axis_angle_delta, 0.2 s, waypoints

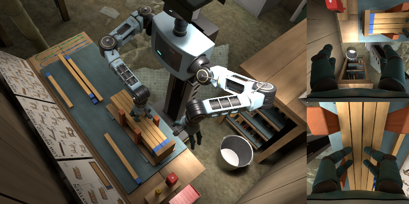R 375 109 177, 1 0 -100, 100 -2 1, 27, tips 18 -21 131, 19 22 131, -19 21 131, -19 -21 131. L 332 382 372, 0 0 -100, -5 -100 0, 112, tips 19 66 131, 19 -66 131, -19 -66 131, -19 66 131. Base. Camera 764 591 1414, -35 -35 -87, -77 64 5

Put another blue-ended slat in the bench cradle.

right position: 0.8 -4.4 4.2; rotation: -0.62 0.77 -0.14 0.1; gripper: 2.7; thumb: 0.0 0.0 0.0; middle: 0.0 0.0 0.0
left position: 0.0 0.0 0.0; index: 0.0 0.0 0.0; middle: 0.0 0.0 0.0; ring: 0.0 0.0 0.0
base: 0.0 0.0 0.0
